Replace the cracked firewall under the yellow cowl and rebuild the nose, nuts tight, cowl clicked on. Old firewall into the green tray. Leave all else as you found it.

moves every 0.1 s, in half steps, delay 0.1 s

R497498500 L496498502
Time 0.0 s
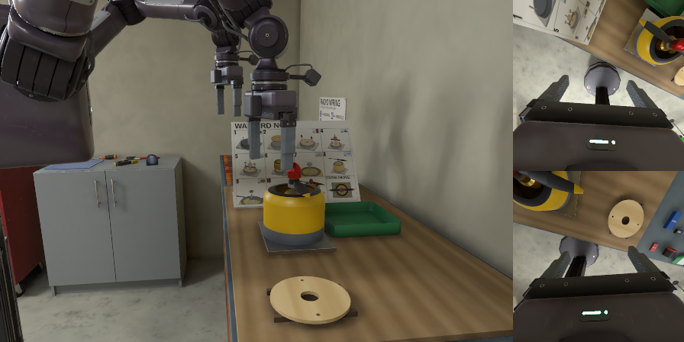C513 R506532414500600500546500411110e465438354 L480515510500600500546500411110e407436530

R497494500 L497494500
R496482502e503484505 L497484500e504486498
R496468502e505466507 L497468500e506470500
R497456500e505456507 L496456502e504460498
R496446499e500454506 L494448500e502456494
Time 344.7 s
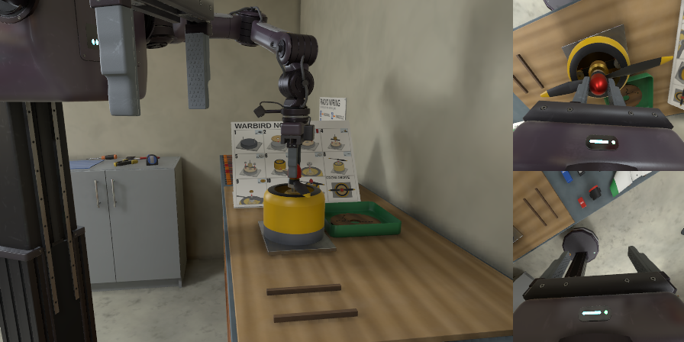C513 R480504333500600500470500405110e409409318 L523549466500600500538500592033e495453529

L498498499498606499500
L498498499498608499500e504486493
L498498499498608499500
L498498499498606499500
L498498499500608500500
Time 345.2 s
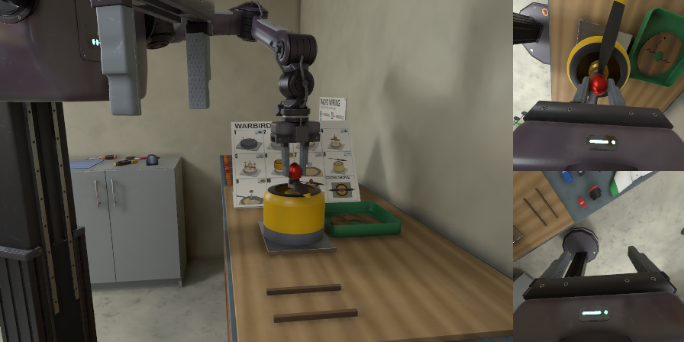C513 R480504333500600500470500405110e410409318 L523550466500600500599500517033e495449527

L497498500500610500500e504482493
L499500502500608500500
L499500502500604500500
L499498502500572500500
L499498502500534500500
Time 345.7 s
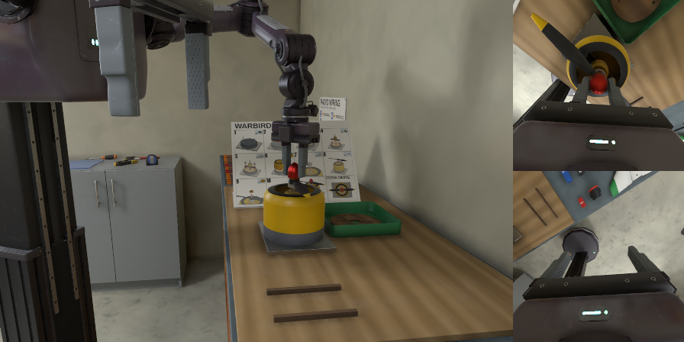C513 R480504333500600500470500405110e409409318 L523550466500600500568500427033e496446526

L497498500500516500500
L497498500
hold
hold
L497498500500502500511
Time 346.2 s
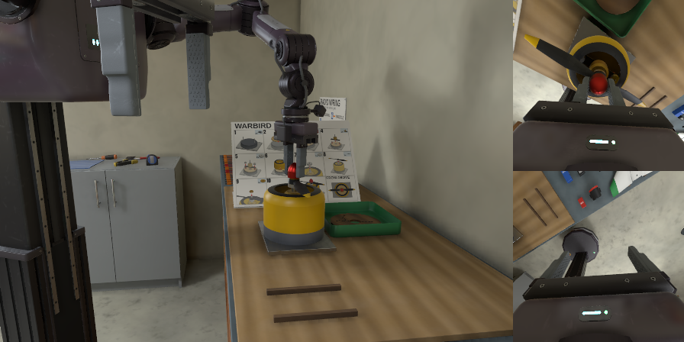C513 R480504333500600500470500405110e409409318 L523550466500600500557500418033e496446526

hold
hold
hold
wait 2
L499492502
L499478502
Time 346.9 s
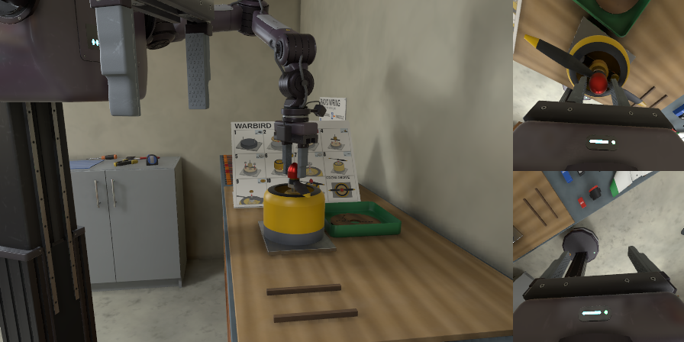C513 R480504333500600500470500405110e409409318 L523549466500600500556500417044e496446526

L497454500
L494430498500500500503
L483420483500500500519e492466501
L468424461e502462483
L460434449500500500529
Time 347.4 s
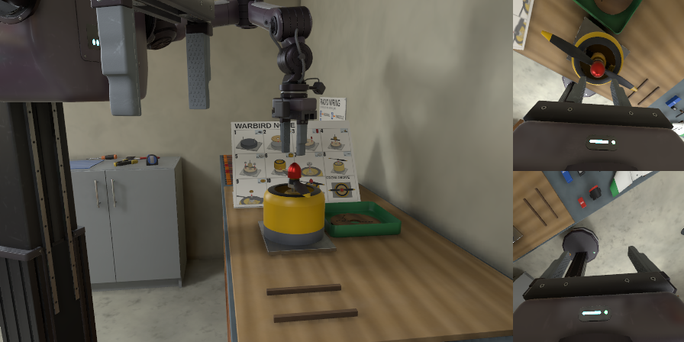C513 R480504333500600500470500405110e409409318 L521534464500600499556499417053e493441528

L463448452
L472464462500500500505
L481478476e507478477
L486488488e503480484
L494494498
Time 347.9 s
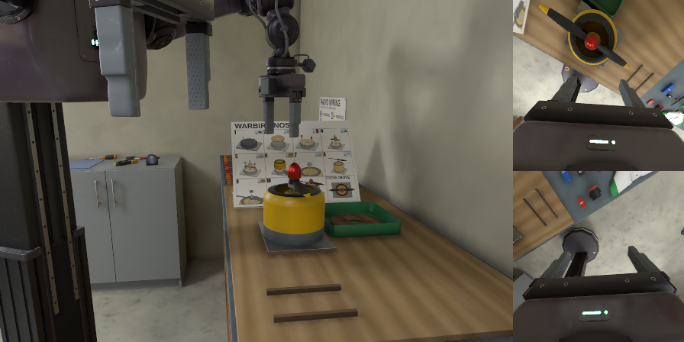C513 R480504333500600500470500405110e409409318 L514523453500600500556500417080e495433522

hold
hold
hold
hold
hold
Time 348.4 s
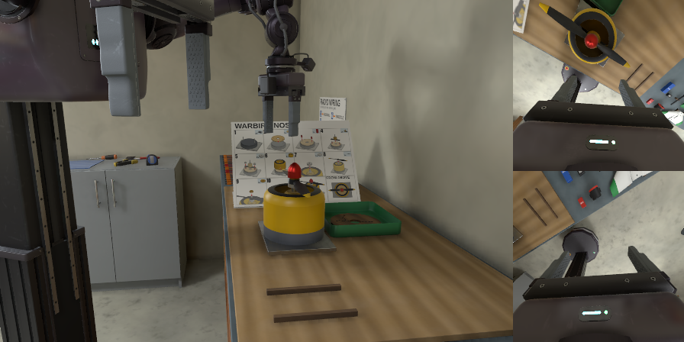C513 R480504333500600500470500405110e409409318 L513523453500600499556499417080e495432522

hold
hold
hold
hold
hold
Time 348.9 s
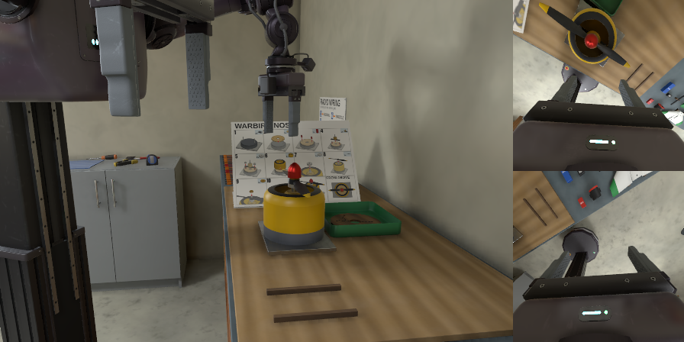C513 R480504333500600500470500405110e409409318 L513523453500600499556499417080e495432522

done
